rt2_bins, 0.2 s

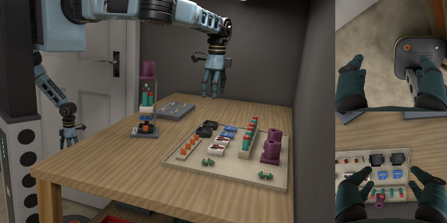R 430 -464 1010, 0 0 -100, 90 43 0, 80, tips 19 -48 131, 19 48 131, -19 48 131, -19 -48 131. L 182 249 588, 0 0 -100, 0 -100 0, 112, tips 19 66 131, 19 -66 131, -19 -66 131, -19 66 131. Base. Camera -372 -1151 1224, 63 73 -27, 77 -64 5

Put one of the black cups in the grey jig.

0 130 130 132 128 128 128 73 128 128 128 128 128 128 128 128 128 128 128 128 128 128 128 128 128 128 0 128 128 128 128 128 128 128 128 128 128 128 128 128 128 128
